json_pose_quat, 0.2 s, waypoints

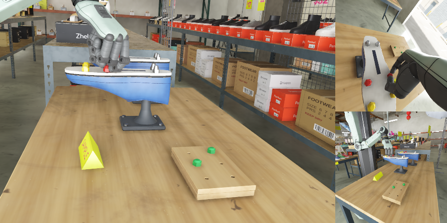R 210 388 162, -13 -5 -99, 91 39 -14, 2, tips 23 41 129, 24 71 131, 8 53 77, -13 50 69. Base. Camera 932 65 297, -77 56 -29, 57 82 6
{"arm": {"position": [0.210, 0.388, 0.162], "rotation": [0.039, -0.550, -0.832, 0.057], "gripper": 0.002, "thumb": [0.023, 0.041, 0.129], "index": [0.024, 0.071, 0.131], "middle": [0.008, 0.053, 0.077], "ring": [-0.013, 0.050, 0.069]}, "base": [0.000, 0.000, 0.000]}

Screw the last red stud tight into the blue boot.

{"arm": {"position": [0.208, 0.388, 0.162], "rotation": [0.046, -0.651, -0.756, 0.056], "gripper": 0.000, "thumb": [0.023, 0.050, 0.124], "index": [0.026, 0.060, 0.126], "middle": [0.008, 0.053, 0.076], "ring": [-0.013, 0.051, 0.068]}}
